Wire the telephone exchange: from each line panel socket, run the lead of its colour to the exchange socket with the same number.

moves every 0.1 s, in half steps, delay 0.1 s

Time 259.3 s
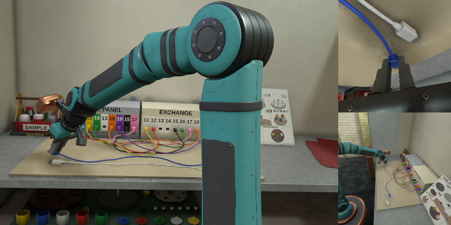C511 R407583486451582529449500414014

R507440603501544502500
R509448620502544499500
R509458629502544499500
R510468631503544501500
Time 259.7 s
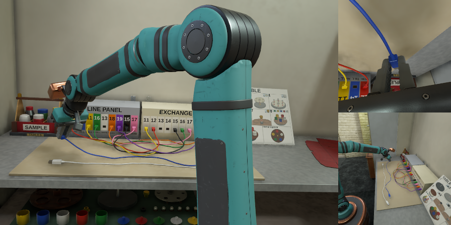C511 R408574503460582541429500430014

R509478633503544501500
R509486635503544501500
R507496634502544499500
R505506626502544499500
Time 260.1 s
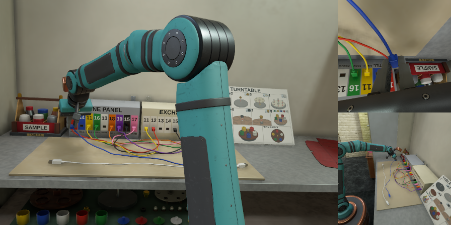C511 R409571526471582550413499450014

R504516615502544499500
R503526594503544501500
R502532572503544501500
R500532547503536501500
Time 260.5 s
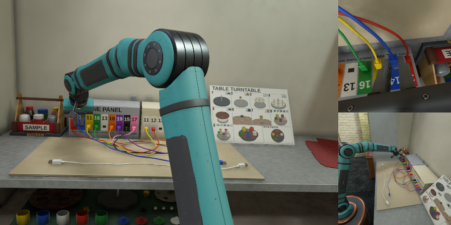C511 R410573544483582555404500471014

R500526529502528499500
R502514513502516499500
hold
hold
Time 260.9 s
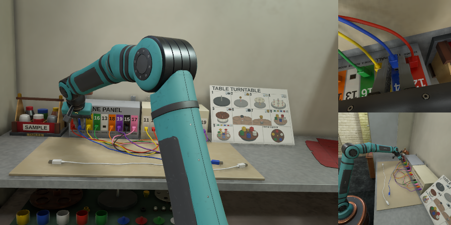C511 R410579550494581559401500490014

hold
R502498499
R500498504
R500498509498500501500
R501496511
